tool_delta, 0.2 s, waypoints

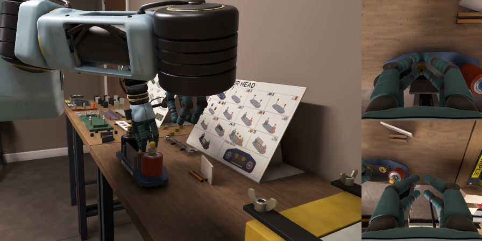R 13 128 624, 0 100 0, 51 0 -86, 6, tips 19 -11 131, 19 11 131, -19 11 131, -19 -11 131. L -95 258 827, 17 98 7, 44 -1 -90, 7, tips 19 12 131, 19 -11 131, -19 -11 131, -19 11 132. Base. Camera 334, 1 21 98, 100 -3 0

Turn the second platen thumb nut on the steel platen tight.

R500500500500500500501t500500500i500501500m500500501r500500500 L497489502512495428501t500500500i500500500m500500501r500500500 B500500500
